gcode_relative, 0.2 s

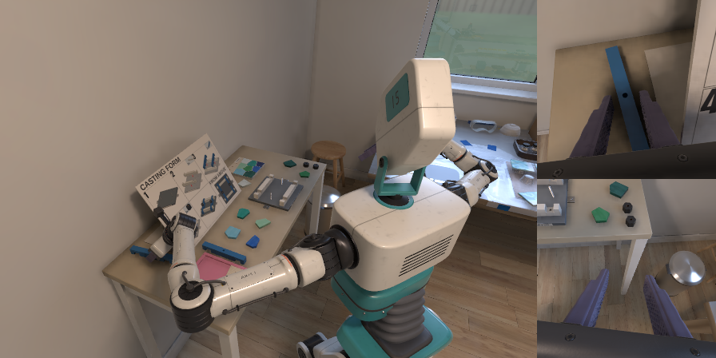R 503 -325 161, 58 27 -77, 42 -91 0, 50. L 480 605 23, 50 39 -77, 61 -79 0, 38. Base. Camera -355 582 844, 74 -37 -57, -45 -89 0

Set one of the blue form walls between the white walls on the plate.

T2 G91 G1 X0.0 Y0.0 Z0.0 A0.0 B0.0 C0.0 S0.2
